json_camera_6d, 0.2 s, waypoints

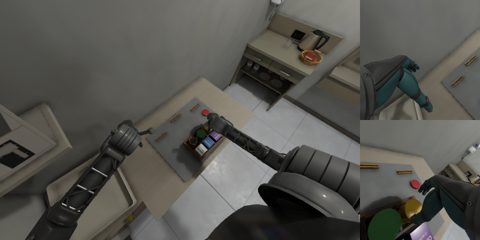R 201 26 893, 0 48 88, 15 -87 47, 71, tips 15 3 124, 24 90 125, 6 90 125, -10 42 61. L -210 69 611, 0 48 88, 55 73 -40, 96, tips 15 12 123, 21 -106 124, 4 -106 125, -13 -107 122. Base. Camera 927, 0 -47 -88
{"right": {"position": [0.201, 0.026, 0.893], "rotation": [-0.989, -0.130, 0.074, 0.150, -0.870, 0.469], "gripper": 0.071, "thumb": [0.015, 0.003, 0.124], "index": [0.024, 0.090, 0.125], "middle": [0.006, 0.090, 0.125], "ring": [-0.010, 0.042, 0.061]}, "left": {"position": [-0.210, 0.069, 0.611], "rotation": [0.834, -0.485, 0.263, 0.552, 0.734, -0.397], "gripper": 0.096, "thumb": [0.015, 0.012, 0.123], "index": [0.021, -0.106, 0.124], "middle": [0.004, -0.106, 0.125], "ring": [-0.013, -0.107, 0.122]}, "base": [0.000, 0.000, 0.000]}

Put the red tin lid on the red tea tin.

{"right": {"position": [0.206, -0.046, 0.933], "rotation": [-0.990, -0.123, 0.069, 0.141, -0.871, 0.470], "gripper": 0.072, "thumb": [0.015, 0.004, 0.124], "index": [0.024, 0.090, 0.125], "middle": [0.006, 0.091, 0.125], "ring": [-0.010, 0.040, 0.066]}, "left": {"position": [-0.210, 0.069, 0.610], "rotation": [0.826, -0.496, 0.267, 0.563, 0.728, -0.391], "gripper": 0.096, "thumb": [0.015, 0.012, 0.123], "index": [0.021, -0.106, 0.124], "middle": [0.004, -0.106, 0.125], "ring": [-0.013, -0.107, 0.122]}, "base": [-0.001, 0.000, 0.000]}
